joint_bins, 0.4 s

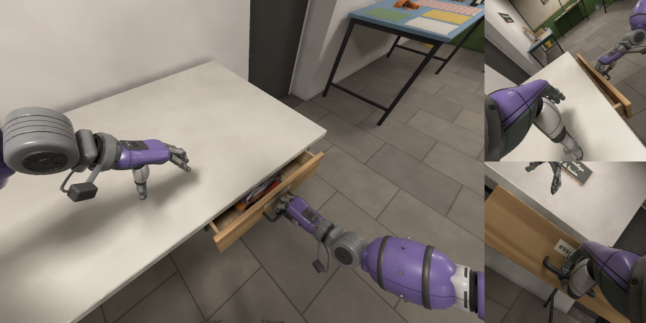R joints 46 53 -75 93 -112 -26 157, 430 -127 686, 47 40 -79, 60 51 62, 0, tips 13 41 120, 23 48 120, 4 48 121, -12 49 120. L joints 111 77 -98 133 68 -44 17, 408 180 903, 0 0 -100, -70 72 0, 96, tips 15 11 123, 21 -104 125, 4 -104 125, -13 -105 122. Torso joints 406. Base. Head 0 52. Camera 170 -1 1279, 62 0 -79, 0 -100 0

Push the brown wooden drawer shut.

135 115 131 118 132 137 124 0 128 128 128 128 128 128 128 128 128 128 129 128 128 128 128 128 128 128 128 255 128 128 128 128 128 128 128 128 128 128 128 128 128 128 128 128 128 128
